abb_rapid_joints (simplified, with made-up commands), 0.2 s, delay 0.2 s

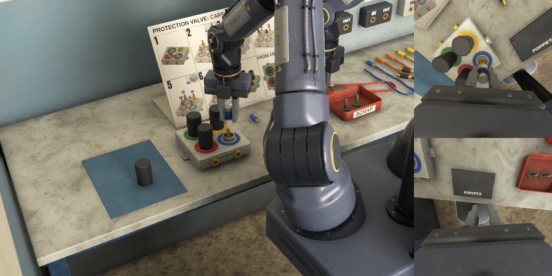R joints -29 30 -15 114 -17 44 20, 398 -118 154, 0 1 -100, 15 -99 -1, 24. L joints -46 55 -48 95 25 48 128, 487 105 114, 0 0 -100, -71 -70 0, 23. Torso joints 527. Base. Camera -525 679 860, 73 -37 -57, -48 -88 -5
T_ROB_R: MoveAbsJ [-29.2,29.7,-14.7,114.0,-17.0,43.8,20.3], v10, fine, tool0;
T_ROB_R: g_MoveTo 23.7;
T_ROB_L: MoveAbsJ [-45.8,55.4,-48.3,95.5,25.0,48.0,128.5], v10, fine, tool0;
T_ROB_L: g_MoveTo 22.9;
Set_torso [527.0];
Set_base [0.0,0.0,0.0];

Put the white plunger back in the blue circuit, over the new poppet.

T_ROB_R: MoveAbsJ [-29.3,29.8,-14.7,113.9,-17.1,43.9,20.5], v10, fine, tool0;
T_ROB_L: MoveAbsJ [-45.2,55.9,-47.8,95.7,25.4,47.0,128.1], v20, fine, tool0;
T_ROB_L: g_MoveTo 0.0;
